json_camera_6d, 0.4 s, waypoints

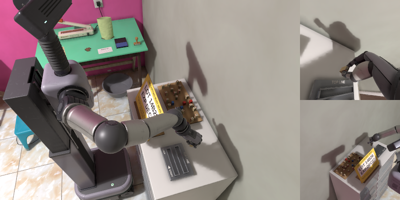R 190 196 881, 1 64 77, 94 24 -22, 5, tips 13 27 104, 13 50 105, 5 38 53, -9 36 47. Base. Camera 899, -2 -65 -76
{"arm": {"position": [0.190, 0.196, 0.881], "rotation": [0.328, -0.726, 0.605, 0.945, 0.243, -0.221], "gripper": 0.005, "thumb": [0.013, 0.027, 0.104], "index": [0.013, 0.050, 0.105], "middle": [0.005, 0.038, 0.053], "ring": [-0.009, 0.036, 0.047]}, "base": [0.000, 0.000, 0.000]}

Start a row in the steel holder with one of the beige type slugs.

{"arm": {"position": [0.163, 0.268, 0.835], "rotation": [-0.161, -0.753, 0.637, 0.987, -0.136, 0.090], "gripper": 0.000, "thumb": [0.014, 0.036, 0.102], "index": [0.015, 0.041, 0.102], "middle": [0.005, 0.038, 0.053], "ring": [-0.009, 0.036, 0.047]}, "base": [0.000, 0.000, 0.000]}
